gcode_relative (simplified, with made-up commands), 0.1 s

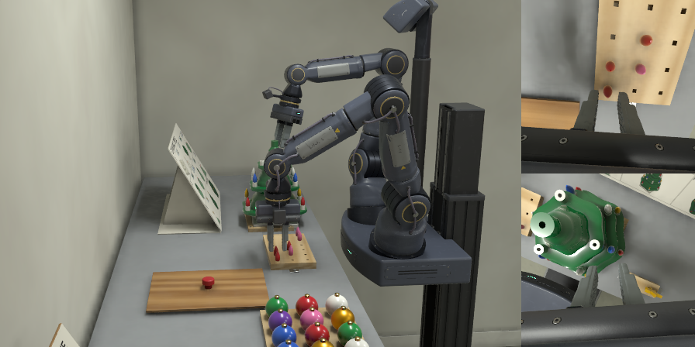R 366 -159 1089, 23 12 -97, 47 -88 0, 26. L 423 279 909, -1 0 -100, -100 -1 1, 24. Base. Camera 605 1850 1524, -8 -96 -26, -100 9 0

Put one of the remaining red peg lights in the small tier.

T1 G91 G1 X-3.1 Y-9.3 Z-8.5 A-0.5 B0.7 C3.7 S25.8
T2 G91 G1 X-0.7 Y-0.6 Z-7.9
